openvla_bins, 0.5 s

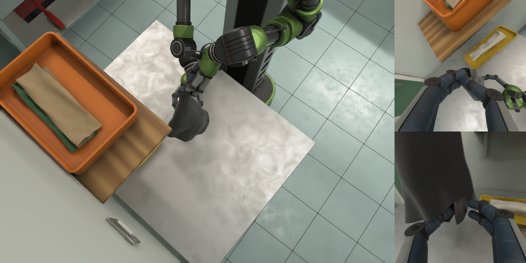R -48 -75 1259, -29 96 -6, -95 -28 9, 28, tips 0 -23 145, 12 22 146, -12 22 147. L -27 -124 1017, -54 62 57, -14 -74 66, 0, tips 0 5 144, 12 2 145, -12 -4 147. Base. Camera 2141, 0 -28 -96

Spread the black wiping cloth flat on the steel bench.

127 129 128 128 128 128 56 128 128 128 128 128 128 128 128 128 128 128 128 128 128 128 1 128 128 128 128 128 128 128 128 128 128 128 128
